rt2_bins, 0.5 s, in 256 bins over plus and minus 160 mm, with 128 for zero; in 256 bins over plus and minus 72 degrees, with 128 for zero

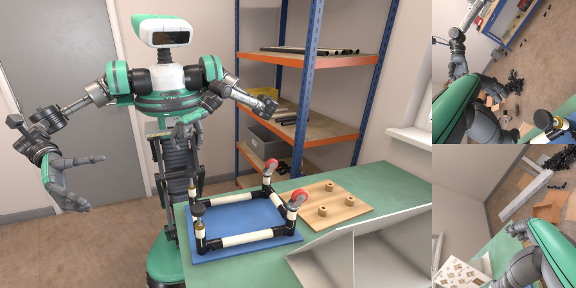R 593 -239 1194, 26 96 -13, 84 -29 -46, 96, tips 15 -12 123, 21 106 124, 4 106 125, -13 107 122, -28 104 102. L 402 14 1149, 26 -14 -96, 8 99 -12, 54, tips 16 -12 124, 23 -81 125, 6 -81 125, -10 -41 64, -22 -40 57. Base. Camera 1095 -72 1477, -87 23 -42, 28 96 -4

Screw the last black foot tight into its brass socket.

0 128 128 128 128 128 128 0 128 128 128 128 128 128 128 128 128 128 128 128 128 128 128 128 128 135 126 124 128 111 128 128 128 128 128 128 128 128 128 128 129 129 128 129 129 128 128 128
